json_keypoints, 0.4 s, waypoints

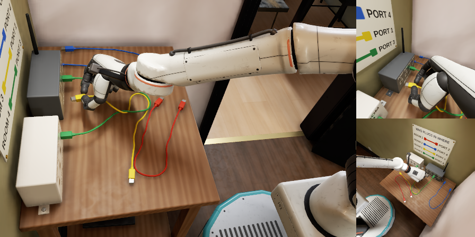R 704 -390 70, 51 -1 -86, 5 -100 4, 2, tips 26 48 155, 26 79 157, 9 64 88, -15 61 79, -31 60 72. Base. Camera 673 212 717, -25 -60 -76, -96 21 16
{"arm": {"points": [642.3, -389.5, 173.5, 703.3, -379.1, 70.1, 704.5, -401.4, 70.9], "thumb": [26.1, 47.6, 154.9], "index": [26.0, 78.6, 157.1], "middle": [9.2, 64.0, 88.4], "ring": [-14.7, 61.0, 78.9], "little": [-31.4, 60.0, 72.0]}, "base": [0.0, 0.0, 0.000]}

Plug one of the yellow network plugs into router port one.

{"arm": {"points": [659.3, -397.1, 154.9, 718.7, -392.2, 50.2, 716.9, -412.1, 50.2], "thumb": [26.5, 64.5, 146.9], "index": [29.0, 62.6, 147.3], "ring": [-14.9, 61.5, 78.1], "little": [-30.7, 59.9, 72.1]}}
